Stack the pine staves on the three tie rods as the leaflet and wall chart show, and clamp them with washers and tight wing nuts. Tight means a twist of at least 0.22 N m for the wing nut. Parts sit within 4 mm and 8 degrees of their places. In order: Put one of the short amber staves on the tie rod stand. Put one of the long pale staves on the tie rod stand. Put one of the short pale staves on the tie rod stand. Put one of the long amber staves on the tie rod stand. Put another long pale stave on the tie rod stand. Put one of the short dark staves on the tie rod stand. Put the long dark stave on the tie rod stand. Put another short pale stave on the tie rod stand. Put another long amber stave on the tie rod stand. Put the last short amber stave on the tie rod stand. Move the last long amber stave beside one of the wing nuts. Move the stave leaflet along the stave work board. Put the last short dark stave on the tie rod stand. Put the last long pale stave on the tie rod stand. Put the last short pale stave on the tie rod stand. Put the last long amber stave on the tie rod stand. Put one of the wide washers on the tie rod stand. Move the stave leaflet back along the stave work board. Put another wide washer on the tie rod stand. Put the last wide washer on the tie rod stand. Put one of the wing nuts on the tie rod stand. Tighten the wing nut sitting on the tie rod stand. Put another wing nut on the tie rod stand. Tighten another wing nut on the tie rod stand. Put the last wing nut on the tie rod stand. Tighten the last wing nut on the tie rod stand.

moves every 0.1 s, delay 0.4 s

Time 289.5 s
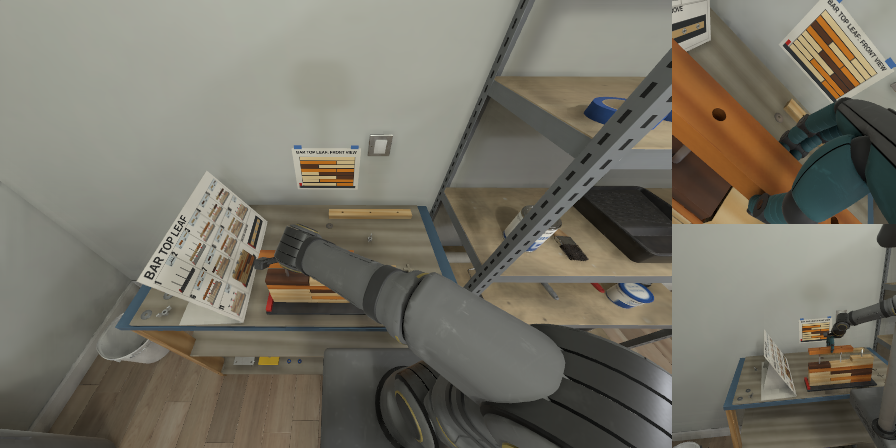C547 R483619329497600502500498600035t512515604i517562605m504562605e541549250 E500547

R501502501
hold
hold
hold
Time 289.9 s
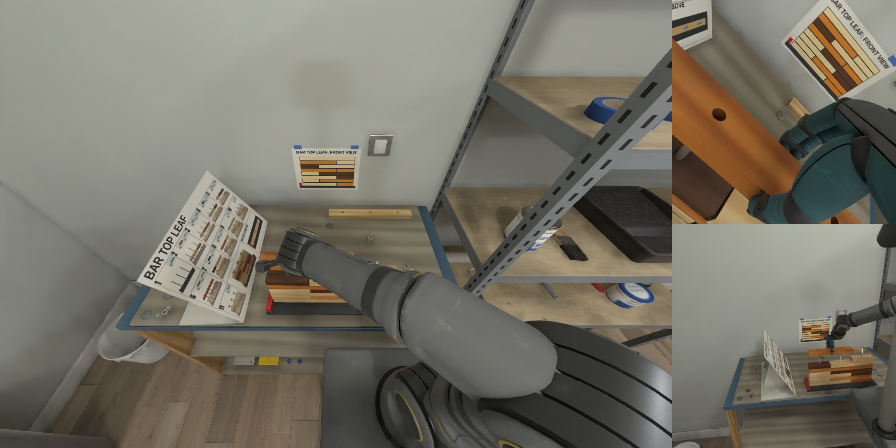C547 R483622329498600502500498600035t512515604i517562605m504562605e540549251 E500547

R501502501
R501505501t503523495m499492498
R501509501
R501510501
R501510501
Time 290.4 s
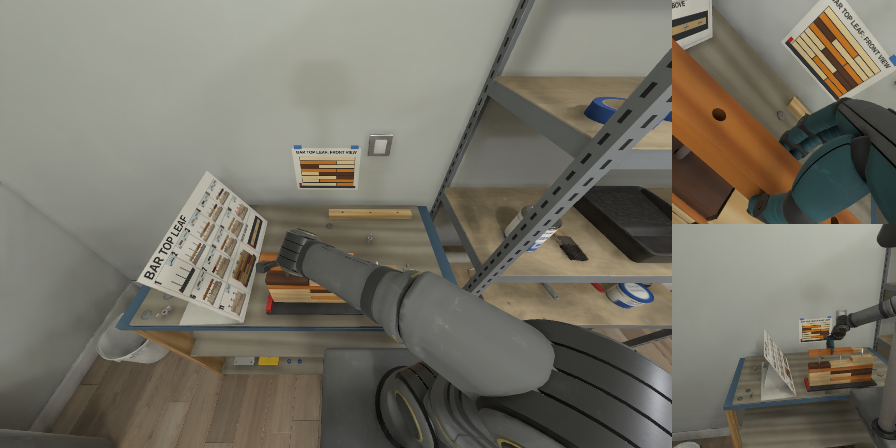C547 R483622329497600502500498600035t512515604i517562605m504562605e540549251 E500547

R501509501
hold
R501503500
hold
